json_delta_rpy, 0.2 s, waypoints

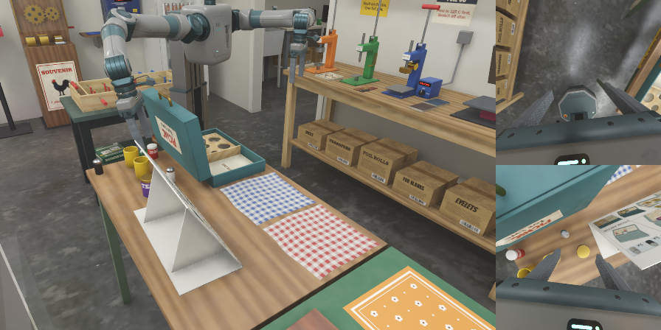R 309 -894 1013, 18 10 -98, 43 -90 -1, 88. L 595 -90 1092, 0 0 -100, 0 -100 0, 128. Base. Camera 1106 -1729 1526, -37 79 -48, 90 43 2

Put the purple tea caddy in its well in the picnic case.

{"right": {"position": {"x": 2.4, "y": -16.9, "z": -63.6}, "rotation": {"roll": -1.0, "pitch": 1.0, "yaw": -10.5}}, "left": {"position": {"x": 0.1, "y": -0.2, "z": -0.1}, "rotation": {"roll": 0.1, "pitch": 0.0, "yaw": 0.0}}}
